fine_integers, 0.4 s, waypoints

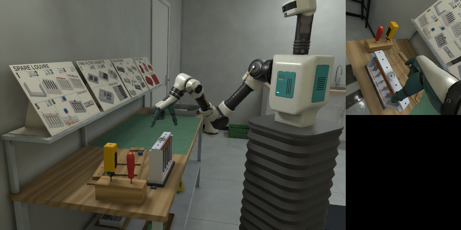R 461 -346 245, 1 1 -100, 98 -17 1, 72, tips 15 -12 123, 16 106 124, 6 44 75, -9 40 66, -21 39 59. Base. Camera 1074 693 580, -52 -82 -23, -85 53 2
46117,-34614,24461,-24056,-20196,-267,7182,1537,-1212,12304,1575,10574,12370,597,4366,7457,-946,4004,6574,-2103,3925,5926,0,0,0

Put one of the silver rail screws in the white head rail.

46126,-34533,24478,-24054,-20196,-248,7173,1556,-1214,12320,1564,10606,12395,661,4325,7519,-948,4007,6590,-2064,3901,5876,-1408,-2056,408
